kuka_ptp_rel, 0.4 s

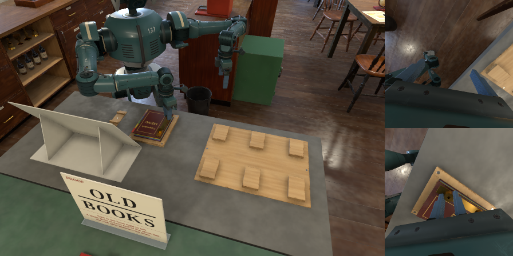R joints 84 9 -91 95 -96 89 166, 396 40 46, 0 -1 -100, 98 18 0, 21. L joints 84 84 -73 127 96 -100 -62, 330 349 139, -1 0 -100, 97 -26 -1, 110. Torso joints 346. Base. Camera 1318 -189 820, -69 27 -67, 35 94 1

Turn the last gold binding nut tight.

R: PTP_REL {A1 0.24, A2 -0.11, A3 -0.25, A4 -0.31, A5 0.56, A6 -0.10, A7 -10.97}
R: GRIP(35.9)
